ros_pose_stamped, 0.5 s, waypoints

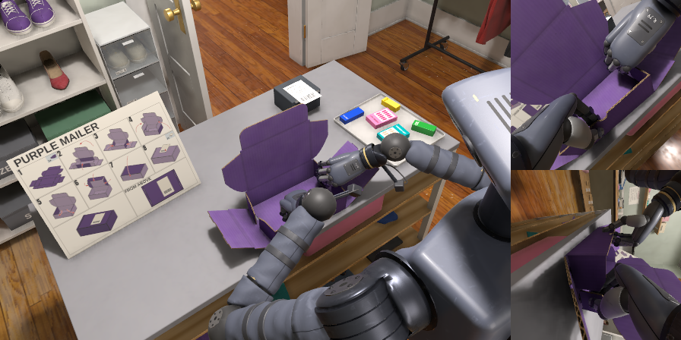R 550 -79 40, 70 15 -69, -14 99 6, 0, tips 14 39 124, 21 51 125, 3 51 123, -12 50 122, -27 49 109. L 457 60 48, 1 0 -100, -99 14 -1, 0, tips 15 -39 124, 21 -51 126, 5 -50 126, -12 -47 121, -27 -49 109. Base. Camera -120 447 988, 62 -29 -73, -50 -86 -8
right_pose: {position: {x: 0.5500, y: -0.0785, z: 0.0398}, orientation: {x: -0.055, y: 0.919, z: 0.057, w: 0.387}}
right_gripper: {position: 0.0000}
right_thumb: {thumb_x: 0.0140, thumb_y: 0.0388, thumb_z: 0.1235}
right_index: {index_x: 0.0208, index_y: 0.0505, index_z: 0.1255}
right_middle: {middle_x: 0.0030, middle_y: 0.0508, middle_z: 0.1235}
right_ring: {ring_x: -0.0125, ring_y: 0.0503, ring_z: 0.1222}
right_little: {little_x: -0.0273, little_y: 0.0489, little_z: 0.1095}
left_pose: {position: {x: 0.4570, y: 0.0603, z: 0.0484}, orientation: {x: -0.656, y: 0.755, z: -0.001, w: 0.004}}
left_gripper: {position: 0.0000}
left_thumb: {thumb_x: 0.0152, thumb_y: -0.0387, thumb_z: 0.1237}
left_index: {index_x: 0.0211, index_y: -0.0510, index_z: 0.1256}
left_middle: {middle_x: 0.0049, middle_y: -0.0501, middle_z: 0.1257}
left_ring: {ring_x: -0.0121, ring_y: -0.0474, ring_z: 0.1213}
left_little: {little_x: -0.0274, little_y: -0.0487, little_z: 0.1089}
base: {forward: 0.0000, left: 0.0000, turn_left: 0.000}

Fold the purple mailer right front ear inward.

right_pose: {position: {x: 0.5484, y: -0.0796, z: 0.0331}, orientation: {x: -0.060, y: 0.883, z: 0.050, w: 0.463}}
right_thumb: {thumb_x: 0.0196, thumb_y: 0.0718, thumb_z: 0.1063}
right_index: {index_x: 0.0186, index_y: 0.0304, index_z: 0.1161}
right_middle: {middle_x: 0.0042, middle_y: 0.0439, middle_z: 0.1201}
right_ring: {ring_x: -0.0115, ring_y: 0.0453, ring_z: 0.1192}
right_little: {little_x: -0.0273, little_y: 0.0488, little_z: 0.1095}
left_pose: {position: {x: 0.4570, y: 0.0603, z: 0.0432}, orientation: {x: -0.656, y: 0.754, z: 0.002, w: 0.002}}
left_thumb: {thumb_x: 0.0179, thumb_y: -0.0683, thumb_z: 0.1095}
left_index: {index_x: 0.0182, index_y: -0.0242, index_z: 0.1103}
left_middle: {middle_x: 0.0049, middle_y: -0.0455, middle_z: 0.1236}
left_ring: {ring_x: -0.0113, ring_y: -0.0430, ring_z: 0.1193}
left_little: {little_x: -0.0278, little_y: -0.0489, little_z: 0.1097}
